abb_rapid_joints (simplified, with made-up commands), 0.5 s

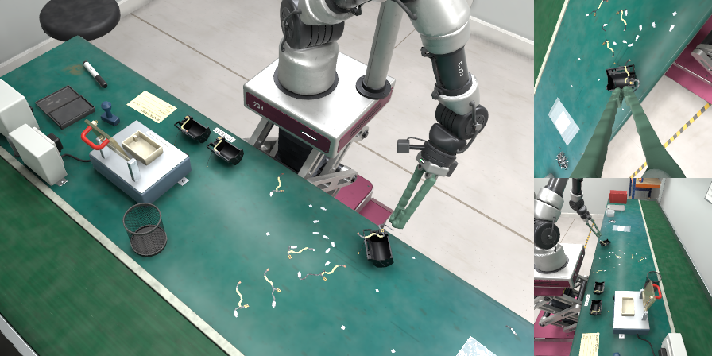R joints -59 40 28 126 -78 49 16, 223 400 92, 49 -3 -87, -63 -71 -33, 0. Torso joints 172. Camera 884 546 982, -49 -38 -78, -64 77 2
MoveAbsJ [-59.4,40.1,28.0,125.5,-77.7,49.3,16.3], v10, fine, tool0;
g_MoveTo 0.0;
Set_torso [172.4];

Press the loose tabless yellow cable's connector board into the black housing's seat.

MoveAbsJ [-56.3,39.6,27.9,126.1,-78.5,43.6,21.7], v30, fine, tool0;
